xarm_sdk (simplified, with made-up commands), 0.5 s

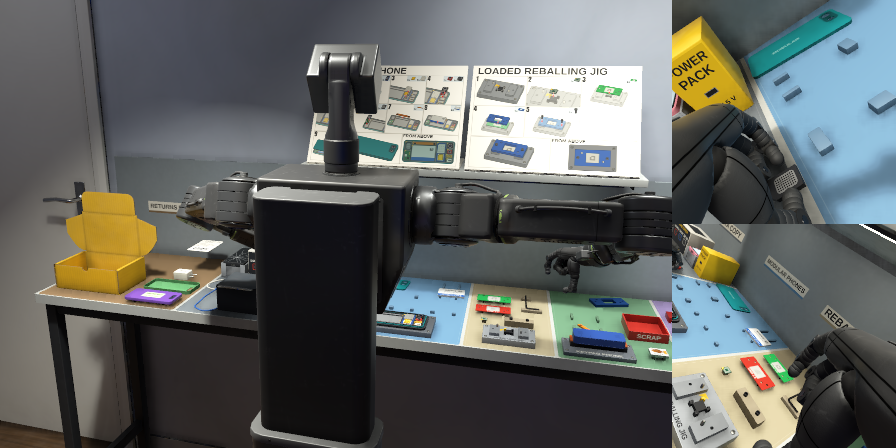R 384 -421 172, 14 30 -94, 81 51 29, 39, tips 13 4 96, 13 75 97, 5 37 62, -8 34 56, -18 33 50. L 512 144 3, 0 -23 -97, -100 2 0, 13, tips 15 -22 90, 14 -57 91, 5 -37 62, -8 -33 55, -18 -33 50. Base. Camera -1007 -287 667, 93 26 -26, 27 -96 0
right.set_servo_cartesian([383.8, -420.6, 171.5, 163.0, -10.0, 125.1])
right.set_gripper_position(411)
right.move_thumb(12.7, 4.1, 96.3)
right.move_index(12.6, 74.8, 97.3)
right.move_middle(5.4, 36.5, 61.9)
right.move_ring(-8.2, 33.7, 55.5)
right.move_little(-17.7, 33.2, 50.2)
left.set_servo_cartesian([511.8, 143.8, 2.7, 180.0, -13.1, -90.9])
left.set_gripper_position(135)
left.move_thumb(14.5, -21.6, 90.4)
left.move_index(14.3, -57.2, 91.4)
left.move_middle(5.3, -36.8, 62.2)
left.move_ring(-8.0, -33.4, 55.3)
left.move_little(-18.0, -32.8, 50.5)
base.move(0.0, 0.0, 0.0)

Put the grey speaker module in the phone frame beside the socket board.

right.set_servo_cartesian([383.7, -420.7, 171.5, 162.9, -10.0, 125.1])
right.set_gripper_position(413)
right.move_thumb(12.8, 3.6, 96.4)
right.move_index(12.5, 75.5, 97.1)
right.move_middle(5.5, 36.5, 62.0)
right.move_ring(-8.3, 33.7, 54.8)
right.move_little(-17.6, 33.2, 50.3)
left.set_servo_cartesian([512.6, 145.6, 2.2, 180.0, -13.1, -90.9])
left.set_gripper_position(57)
left.move_thumb(14.5, -26.6, 90.4)
left.move_index(14.3, -52.2, 91.4)
left.move_middle(5.3, -36.8, 62.0)
left.move_little(-17.9, -32.8, 50.6)
base.move(0.0, 0.2, 0.0)
